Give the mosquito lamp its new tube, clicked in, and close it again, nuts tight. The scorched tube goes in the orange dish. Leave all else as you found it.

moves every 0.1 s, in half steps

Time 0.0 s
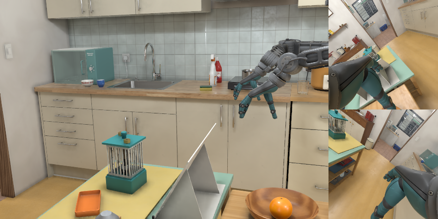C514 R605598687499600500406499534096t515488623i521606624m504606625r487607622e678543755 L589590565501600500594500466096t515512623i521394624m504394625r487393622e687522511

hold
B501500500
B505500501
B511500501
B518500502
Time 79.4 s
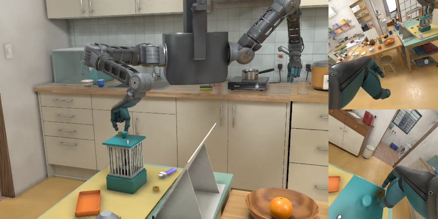C514 R454606589500600500421500562019t515523624i515570625m506544572r490540566e422535642 L676585733482598501505500600023t515480624i515427625m507457574r490460566e656481700

R501500498500622500500m500500502
R500502500500622500500m500500502
R500502500500620500500e492516505
R500502500500620500500
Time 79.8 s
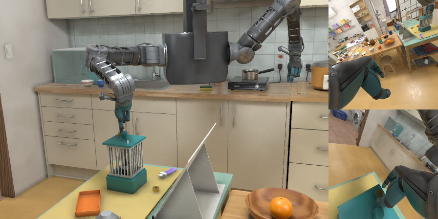C514 R454606589500600500496500600019t515523624i515570625m507544574r490540566e423537640 L676585733482598501505500600023t515480624i515427625m507457574r490460566e656481700

R500500500500620500500
R499502502500622500500
R499502502500622500500
R499502502500620500500
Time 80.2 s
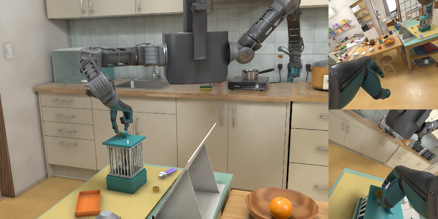C514 R454607589499600500574500568019t515523624i515570625m507544574r490540566e415540649 L676585733482598501505500600023t515480624i515427625m507457574r490460566e656480700

R499502502500620500500
R499502502498622499500
R499506502497622501500
R499508502497614501500
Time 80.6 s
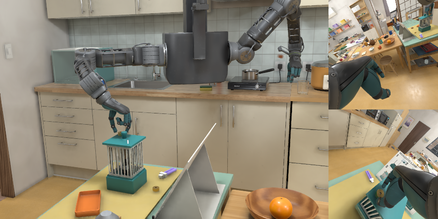C514 R453608589499600501599501488019t515523624i515570625m507544574r490540566e405542668 L676585733482598501505500600023t515480624i515427625m507457574r490460566e656480700

R502510501497604501500
R502510501498586499500
R502504501497550498500
R503500499
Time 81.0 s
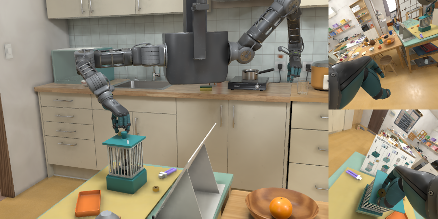C514 R454609589500600500581500442019t515523624i515570625m507544574r490540566e401544681 L676585733482598501505500600023t515480624i515427625m507457574r490460566e656480700

hold
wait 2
R499500502
hold
R499500502
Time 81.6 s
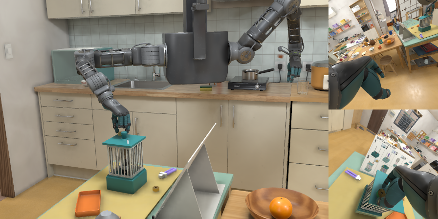C514 R454609589500600500582500442019t515523624i515570625m507544574r490540566e401544682 L676585733482598501505500600023t515480624i515427625m507457574r490460566e656480700

hold
hold
R498506499t500503500i500498500
R496510500502500501500t500505500i500495500
Rt500505500
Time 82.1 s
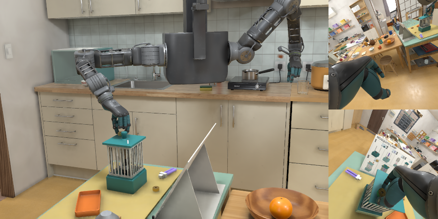C514 R453610589500600500582500442016t515525624i515568625m507544574r490540566e401544682 L676585733482598501505500600023t515480624i515427625m507457574r490460566e656480700

Rt500505500i500495500
Rt500505500i499500500
R500500500500494500500t500504499i500496499
R500500500500464500500t500508497i501491497m500500497r500500498
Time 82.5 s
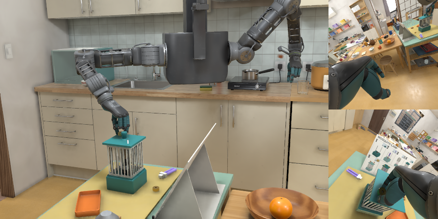C514 R453610589500600501584501445011t515529625i515567626m507544574r490540566e401544681 L676585733482598501506500600023t515480624i515427625m507457574r490460566e656480700

R503502499500430500500t501512496i502486496r500500497
R503500499500406500500t500510497m500500497r500500497
R503498499500392500500t500511497m500500497r500500497e532486407 Le498500499
R502500501501382498500m500500497r500500497
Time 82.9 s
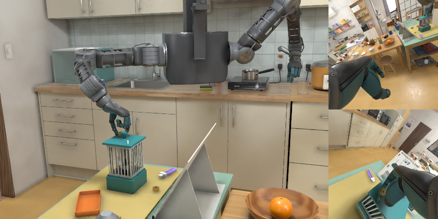C514 R453610589499600500599501511010t516529624i515564625m507544570r490540562e405543668 L676585733482598501506500600023t515480624i515427625m507457574r490460566e656480700

R502498501501378498500t500512497m500500497r500500497
R503500502501378498500m500500497r500500497
R502500501500378500500e556490417
R501500503500378500500m500500497r500501497
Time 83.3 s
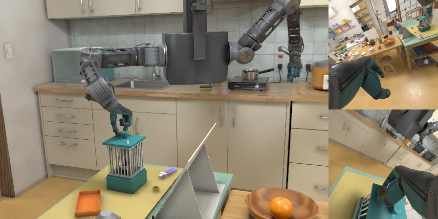C514 R453610589500600500556500583011t516528624i515564625m507544566r490540559e415541649 L676585732482598501506500600023t515480624i515427625m507457574r490460566e656481700

R501500503502380501500
R501500503501380503500i502490497m500500497e539484458
R501500503499378502500m500501498r500501499
R498500503500378500500
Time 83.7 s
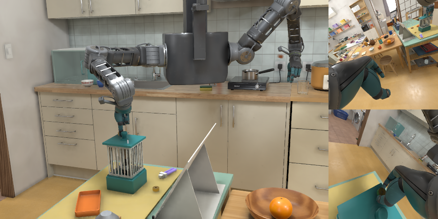C514 R453610589501600500474500597011t517528624i516563625m507545563r490542556e423538640 L676585732482598501505500600023t515480624i515427625m507457574r490460566e656481700

R498500503502378501500
R499500502501378503500t498513496r500502499e491482511
R497500501499378502500
R497500501500378500500
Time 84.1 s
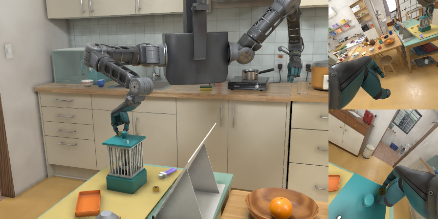C514 R453610589500600501410500543011t516528624i516563625m507545563r490544555e422535641 L676585733482598501505500600023t515480624i515427625m507457574r490460566e656481700

R497500501500378500500e460490548
R497500501498378499500
R497500501498378499500
R497500501499378497500
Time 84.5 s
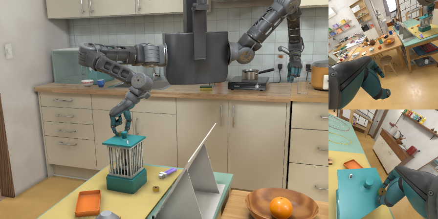C514 R453610589499600501408500460011t516528624i516563625m507545563r490544555e413535653 L676585733482598501505500600023t515480624i515427625m507457574r490460566e656481700

R497500501499378497500
R497500501499380497500
R500500500497386498500
R500500500497400498500
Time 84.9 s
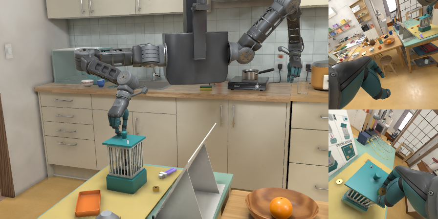C514 R453610589499600501467501406011t516529624i516564625m507545563r490544555e402542676 L676585733482598501505500600023t515480624i515427625m507457574r490460566e656481700

R498498499497438498500
R498498499497476498500
hold
hold
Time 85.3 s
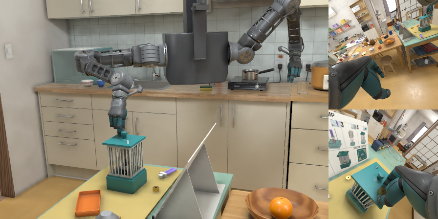C514 R453610589499600500485500401011t516529624i516564625m507545563r490544555e401545683 L676585733482598501505500600023t515480624i515427625m507457574r490460566e656481700

Rt498508498i501492498
R501496498t499502500i500498500
R501490498t500499500i500501500
R501484498498506499500t500497500i500503500
R501482498500540500500i500503500
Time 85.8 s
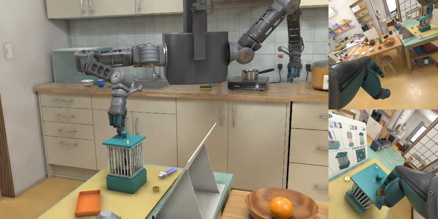C514 R453608589499600500480500402015t516526624i516566625m507545563r490544555e401545683 L676585733482598501506500600023t515480624i515427625m507457574r490460566e656481700

R503486499500580500500
R503490499500606500500t500499500i500502500m500499504r500498503
R503492499499618502500t499498500m500498507r500497506
R503496499499622502500i500502500m500498507r500498507
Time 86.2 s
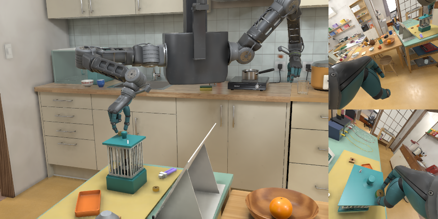C514 R453606589500600500419501442017t516524624i516569625m507543568r490541560e406539666 L676585733482598501506500600023t515480624i515427625m507457574r490460566e656481700

R503498499498622503500m499500506r500499506
R502500501501622503500m499501504r500499505
R502500501501622503500m500500502
R503500499501622503500i499500500m500500502e551488437
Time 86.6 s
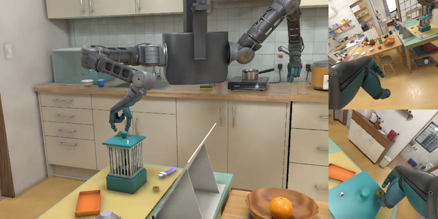C514 R453606589500600500403500524018t515524624i516570625m506543573r490540566e417537647 L676585733482598501506500600023t515480624i515427625m507457574r490460566e656481700

R502502501501622503500e546476450
R501498498499622502500e535484465
R498500499500622500500
R500502500500622500500e506510494
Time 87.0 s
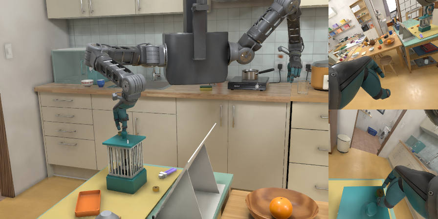C514 R454606589500600500456500590018t515523624i515570625m506543574r490540566e424535639 L676585733482598501506500600023t515480624i515427625m507457574r490460566e656481700

R500502500500620500500
R500500500500620500500
R499500502500620500500
R499502502500622500500
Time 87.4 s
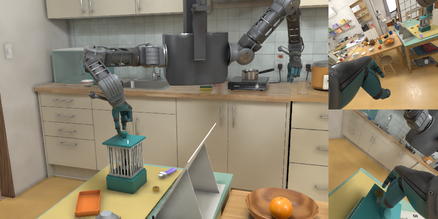C514 R454606589499600500539500592018t515523624i515570625m506543574r490540566e420538643 L676585733482598501505500600023t515480624i515427625m507457574r490460566e656481700

R500502500500622500500
R498502499500620500500
R497502501500620500500
R499504502497622501500
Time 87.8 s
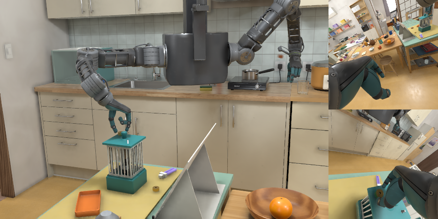C514 R453607589499600501595501530018t515523624i515570625m506543574r490540566e410541657 L676585733482598501505500600023t515480624i515427625m507457574r490460566e656481700

R499506502497622501500
R501508503497614501500
R501508503497604501500
R502508501496586500500
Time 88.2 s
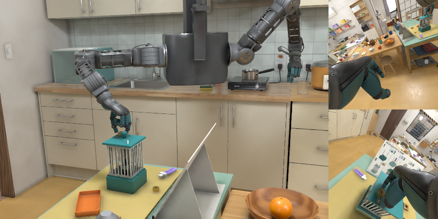C514 R453608589499600501589502454018t515523624i515570625m506543574r490540566e402544677 L676585733482598501505500600023t515480624i515427625m507457574r490460566e656481700

R502504501497550498500
R502502501498518499500
hold
R500500500
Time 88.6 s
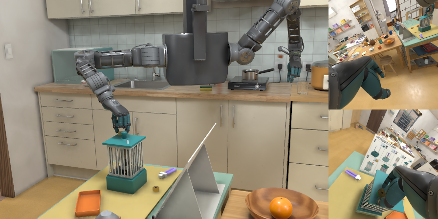C514 R454609589500600500581501441018t515523624i515570625m506543574r490540566e401545682 L676585733482598501505500600023t515480624i515427625m507457574r490460566e656481700

hold
hold
hold
R498504499t499501500i500498500
R498506499t499504500i500495500
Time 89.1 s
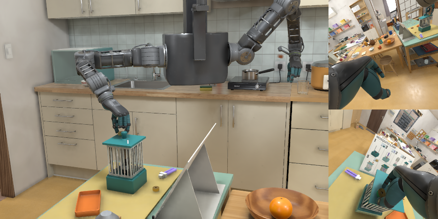C514 R453609589500600500581501441017t515524624i515570625m506543574r490540566e401545682 L676585733482598501505500600023t515480624i515427625m507457574r490460566e656481700

R498506499t500504500
Rt500504500i500495500
Rt500499500i500495500
R500500500498494499500t500498500i500495500
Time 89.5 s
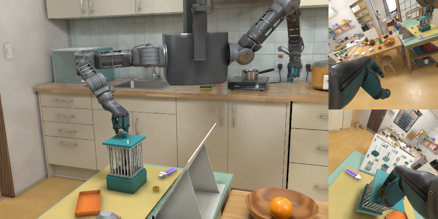C514 R453610589500600500581500442013t515526624i515565626m506543574r490540566e401545682 L676585733482598501505500600023t515480624i515427625m507457574r490460566e656481700

R500500500498464499500t500503500i500497499
R499500502500430500500t501509498i502493497m500500498r500501498e513486447
R502500501500406500500t501510498i502491497m500500497r500500497
R502500501500392500500i501490497m500500497r500500497
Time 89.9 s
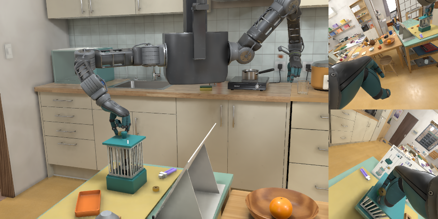C514 R453610589500600499599500489011t515528624i516564625m506543572r490540564e403543673 L676585732482598501506500600023t515480624i515427625m507457574r490460566e656480700

R502500501500382500500t500506499i500492498m500500497r500500497e542484397 Le500502500
R502500501500380500500t500505499i500493499m500500497r500500497
R502498501500380500500i501493499m500500497r500500497
R501500503502378501500t500507498i501492498m500500497r500501497
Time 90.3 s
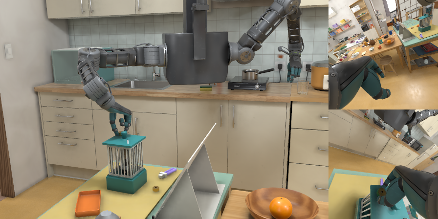C514 R453610589501600499574500568012t515527624i515564626m506544568r490540560e412541653 L676585733482598501506500600023t515480624i515427625m507457574r490460566e656481700

R501500503502378501500t500509498i501491497m500500497
R499500502499380502500t501511498i502490497m500500497r500501498e546490441
R499500502499380502500t501513497i502490497m500500497r500501498 Le500500500
R499500502499378502500t501514497i502488497m500501498e530480469
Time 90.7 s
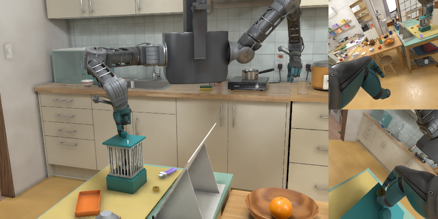C514 R453610589501600500497500600012t516527624i516563625m506544564r490542557e421539641 L676585732482598501506500600023t515480624i515427625m507457574r490460566e656480700

R497500501499378502500m500501498r500501499
R497500501499378502500r500501499
R497500501499380502500i502488496
R498500499500380500500
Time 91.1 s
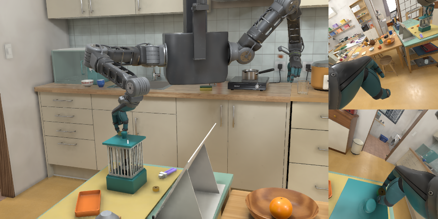C514 R453610589500600500422500563012t516527624i516563626m506545563r490543556e423536640 L676585733482598501505500600023t515480624i515427625m507457574r490460566e656481700

R497500498500380500500e471486534
R497500498500380500500
R497500498498380499500
R498500499498380499500
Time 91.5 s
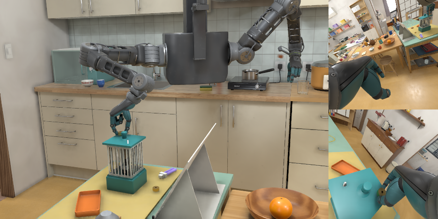C514 R453610589501600500402501482012t515527624i516563625m506545563r490543556e415535649 L676585733482598501505500600023t515480624i515427625m507457574r490460566e656481700

R501500498500380500500
R499500497500380500500
R499500497499380497500
R500500500499384497500
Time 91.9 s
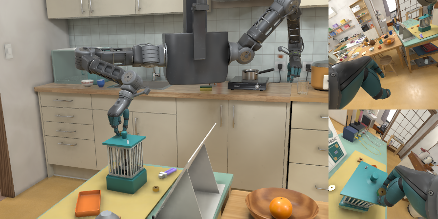C514 R453610589500600501449501414011t515528624i516563625m506545563r490543556e404541670 L676585733482598501505500600023t515480624i515427625m507457574r490460566e656481700

R501500498498402499500
R501500498497442498500
Rt501512497i501489497
Rt501508498i501493498
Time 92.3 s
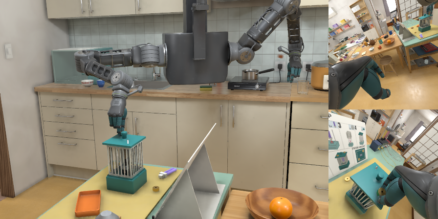C514 R453610589500600500482500402012t515527624i515564625m506545563r490543556e401545683 L676585733482598501505500600023t515480624i515427625m507457574r490460566e656481700

Rt501505499i500495499m500500501r500500501
Rt500504499i500497499
R501498498t500501500i500499500m500500501r500499500
R503496499t500499500i500501500m500500499r500500499
R503490499t500497500i500503500m500500499
R500484500502512501500t500496500i500504500
